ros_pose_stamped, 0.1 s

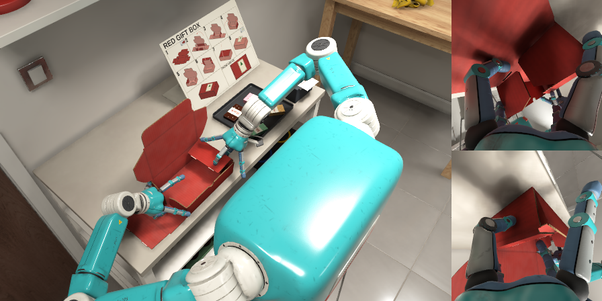R 377 -115 946, 27 48 -83, -15 88 45, 52, tips 0 -32 123, 94 0 111, 0 33 123, -90 0 114. L 404 95 921, -4 -72 -69, 100 -6 0, 126, tips 0 93 110, 42 0 120, 0 -76 123, -84 0 117. Base. Camera -148 447 1901, 43 -48 -76, -76 -65 -2
right_pose: {position: {x: 0.3765, y: -0.1145, z: 0.9462}, orientation: {x: -0.041, y: 0.957, z: 0.243, w: 0.153}}
right_gripper: {position: 0.0515}
right_thumb: {thumb_x: 0.0000, thumb_y: -0.0317, thumb_z: 0.1234}
right_index: {index_x: 0.0938, index_y: 0.0000, index_z: 0.1107}
right_middle: {middle_x: 0.0000, middle_y: 0.0332, middle_z: 0.1235}
right_ring: {ring_x: -0.0901, ring_y: 0.0000, ring_z: 0.1137}
left_pose: {position: {x: 0.4042, y: 0.0946, z: 0.9212}, orientation: {x: 0.671, y: 0.628, z: -0.286, w: 0.271}}
left_gripper: {position: 0.1261}
left_thumb: {thumb_x: 0.0000, thumb_y: 0.0930, thumb_z: 0.1101}
left_index: {index_x: 0.0418, index_y: 0.0000, index_z: 0.1205}
left_middle: {middle_x: 0.0000, middle_y: -0.0757, middle_z: 0.1230}
left_ring: {ring_x: -0.0838, ring_y: 0.0000, ring_z: 0.1174}
base: {forward: 0.0000, left: 0.0000, turn_left: 0.000}

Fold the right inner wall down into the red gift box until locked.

right_pose: {position: {x: 0.3772, y: -0.1140, z: 0.9437}, orientation: {x: -0.036, y: 0.962, z: 0.221, w: 0.154}}
right_gripper: {position: 0.0438}
right_thumb: {thumb_x: 0.0000, thumb_y: -0.0304, thumb_z: 0.1232}
right_index: {index_x: 0.0969, index_y: 0.0000, index_z: 0.1077}
right_middle: {middle_x: 0.0000, middle_y: 0.0232, middle_z: 0.1235}
right_ring: {ring_x: -0.0961, ring_y: 0.0000, ring_z: 0.1087}
left_pose: {position: {x: 0.4048, y: 0.0955, z: 0.9168}, orientation: {x: 0.670, y: 0.629, z: -0.289, w: 0.271}}
left_thumb: {thumb_x: 0.0000, thumb_y: 0.0914, thumb_z: 0.1111}
left_index: {index_x: 0.0589, index_y: 0.0000, index_z: 0.1203}
left_middle: {middle_x: -0.0010, middle_y: -0.0710, middle_z: 0.1257}
left_ring: {ring_x: -0.0837, ring_y: 0.0000, ring_z: 0.1175}
